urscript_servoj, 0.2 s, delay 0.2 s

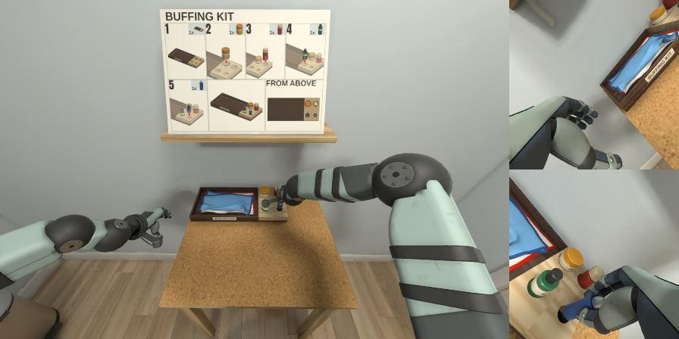R joints 122 8 34 92 34 15 -6, 620 -106 94, 14 -1 -99, 99 -2 14, 16, tips 13 23 104, 17 51 105, 3 52 105, -11 46 102. L joints 142 75 35 129 45 28 -48, 476 311 123, 18 -1 -98, -98 1 -18, 60, tips 13 -3 105, 18 -75 106, 3 -75 106, -11 -75 102. Torso joints 668. Base. Head 0 38. Camera 140 2 634, 79 0 -62, 0 -100 0
servoj([2.1284, 0.1378, 0.5968, 1.6138, 0.5935, 0.2654, -0.1009]) # right
rq_move(205) # right
set_thumb([0.013, 0.023, 0.104]) # right
set_index([0.017, 0.051, 0.105]) # right
set_middle([0.003, 0.052, 0.105]) # right
set_ring([-0.011, 0.046, 0.102]) # right
servoj([2.4752, 1.3017, 0.6033, 2.2528, 0.7816, 0.4808, -0.8442]) # left
rq_move(66) # left
set_thumb([0.013, -0.003, 0.105]) # left
set_index([0.018, -0.075, 0.106]) # left
set_middle([0.003, -0.075, 0.106]) # left
set_ring([-0.011, -0.075, 0.102]) # left
set_torso([0.668])
set_base([0.000, 0.000, 0.0000])
set_head([0.0016, 0.6644])

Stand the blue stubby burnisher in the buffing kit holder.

servoj([2.1247, 0.1362, 0.5959, 1.6199, 0.5885, 0.2743, -0.1022]) # right
rq_move(251) # right
set_thumb([0.014, 0.039, 0.099]) # right
set_index([0.017, 0.042, 0.102]) # right
set_middle([0.003, 0.045, 0.102]) # right
rq_move(67) # left
set_thumb([0.013, -0.004, 0.105]) # left
set_head([-0.0014, 0.6664])
